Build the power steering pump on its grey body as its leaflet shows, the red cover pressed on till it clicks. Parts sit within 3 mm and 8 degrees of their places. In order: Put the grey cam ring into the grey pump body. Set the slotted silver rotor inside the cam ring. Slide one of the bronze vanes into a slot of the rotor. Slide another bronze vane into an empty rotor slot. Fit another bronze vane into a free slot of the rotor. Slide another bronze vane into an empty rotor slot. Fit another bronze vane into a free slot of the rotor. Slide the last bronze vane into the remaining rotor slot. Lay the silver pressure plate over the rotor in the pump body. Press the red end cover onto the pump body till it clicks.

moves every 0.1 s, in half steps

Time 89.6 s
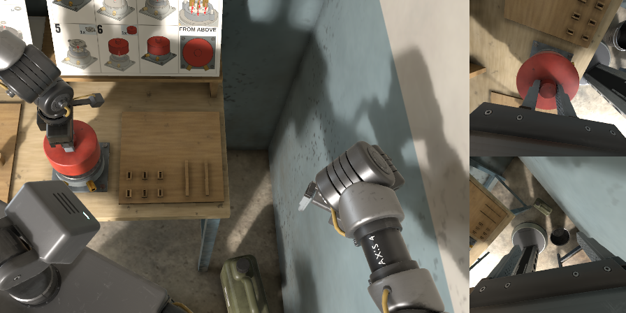C565 R567720321500600500590500456110e568645257 L428768379500600500515500401031e377672399

L500508500
L500506500
L500506500
L498508499
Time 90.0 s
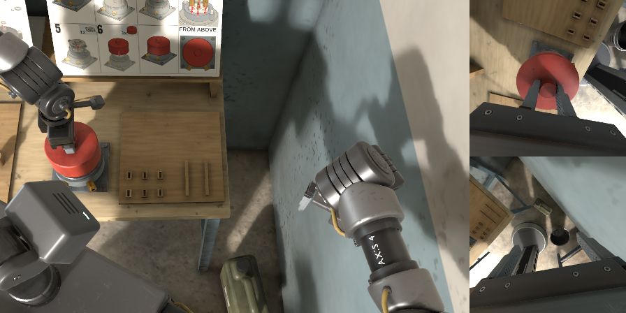C565 R566720321500600500590500456110e568645257 L428770379500600500515500401031e377673400

L498510499
L500510500
L500510500
L500510500
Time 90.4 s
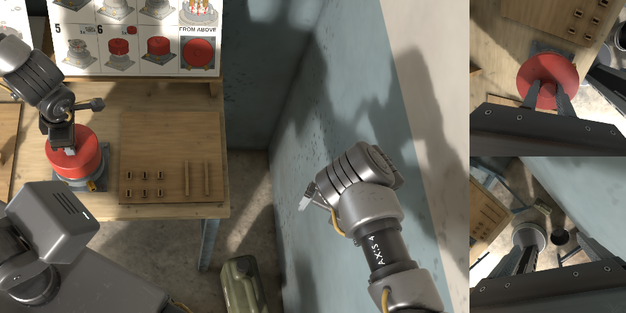C565 R566720321500600500590500456110e568645257 L428772379500600500515500401031e378675401

L500510500
L501510498
L501510498
L500510500
